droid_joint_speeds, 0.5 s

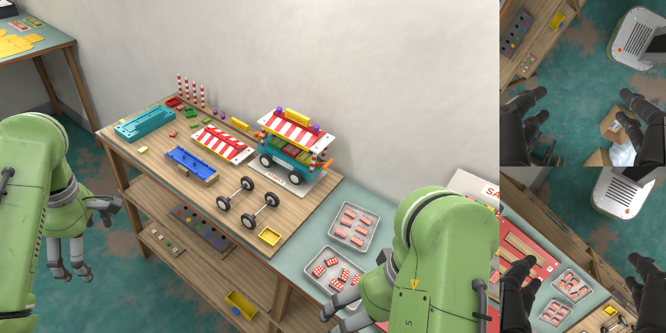R joints -3 -35 91 61 111 158 -1, 432 -181 206, 0 0 -100, -42 91 0, 124, tips 18 -70 147, 18 70 147, -18 70 147, -18 -70 147. L joints 22 -36 84 70 69 -159 68, 396 329 192, 1 1 -100, -94 -35 -1, 98, tips 18 57 147, 18 -57 147, -18 -57 147, -18 57 147. Torso joints 790. Base. Camera 171 -50 732, 69 22 -69, 34 -94 4

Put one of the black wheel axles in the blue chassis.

[0.00, 0.01, -0.02, 0.02, -0.01, 0.02, -0.01, 0.02, 0.000, 0.000, 0.000, 0.000, 0.000, 0.000, 0.000, 0.000, 0.000, 0.000, 0.000, 0.000, -0.09, 0.02, 0.03, -0.05, 0.00, 0.00, -0.32, 0.22, 0.000, 0.000, 0.000, 0.000, 0.000, 0.000, 0.000, 0.000, 0.000, 0.000, 0.000, 0.000, 0.001, 0.000, 0.000, 0.000]
